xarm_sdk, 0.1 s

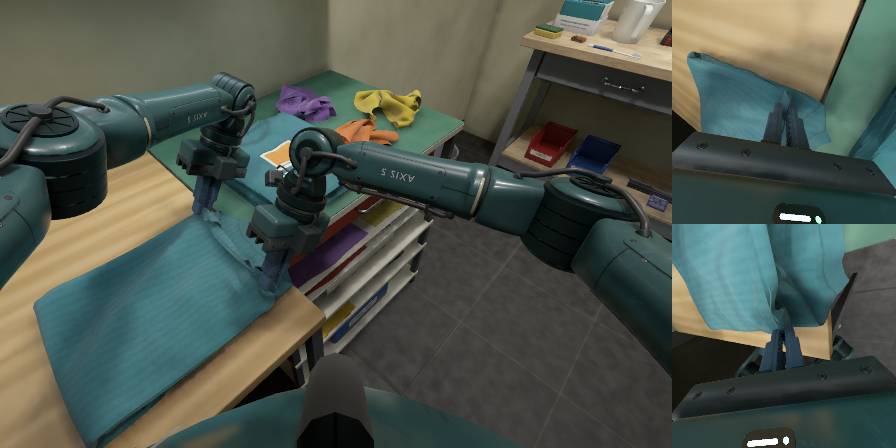R 398 99 856, -37 37 -85, 59 -61 -52, 6. L 562 250 855, -36 38 -85, 59 -62 -52, 8. Base. Head 0 46. Camera 110 0 1276, 70 0 -72, 0 -100 0
right.set_servo_cartesian([398.0, 99.3, 855.9, -148.6, 0.4, 44.3])
right.set_gripper_position(49)
left.set_servo_cartesian([562.4, 249.8, 855.3, -148.5, -0.2, 43.6])
left.set_gripper_position(60)
base.move(0.0, 0.0, 0.0)
head.move(-0.1, 45.9)

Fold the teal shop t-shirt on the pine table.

right.set_servo_cartesian([400.8, 95.6, 850.8, -148.2, 0.4, 44.3])
right.set_gripper_position(54)
left.set_servo_cartesian([565.3, 245.0, 850.1, -149.5, -0.2, 43.6])
left.set_gripper_position(52)
head.move(0.0, 46.1)
